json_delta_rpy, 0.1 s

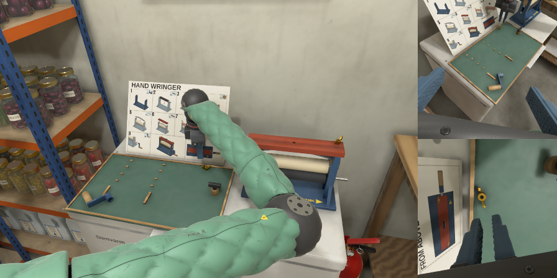R 751 -585 90, 0 0 -100, -100 6 0, 14. L 693 -11 382, 18 -79 -59, -98 -19 -4, 110. Base. Camera -76 -567 735, 82 -5 -58, -10 -99 -6

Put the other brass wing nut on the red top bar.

{"right": {"position": {"x": 0.1, "y": 0.1, "z": -3.5}}}
